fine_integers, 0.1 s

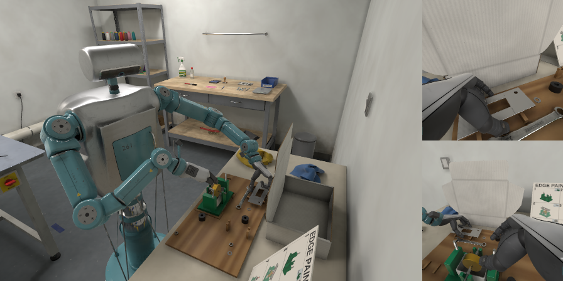R 461 74 166, 0 65 -76, 100 2 1, 27, tips 15 18 125, 15 76 126, 7 43 70. L 599 277 29, 7 -57 -82, -99 -13 0, 44, tips 15 -6 125, 15 -87 126, 6 -44 74. Base. Camera 906 -539 721, -52 73 -45, 82 57 -2
46111,7445,16604,-17913,-18279,-6745,2664,1496,1770,12453,1490,7584,12551,655,4285,6959,59921,27712,2917,20024,-17573,6334,4423,1494,-606,12458,1513,-8692,12561,634,-4366,7403,0,0,0

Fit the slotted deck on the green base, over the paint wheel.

46439,3137,14145,-18301,-17632,-7175,2912,1503,1625,12451,1471,7671,12544,654,4333,7388,59916,27692,2914,20028,-17574,6329,3926,1494,-882,12458,1513,-8297,12561,636,-4367,7414,-10,9,0
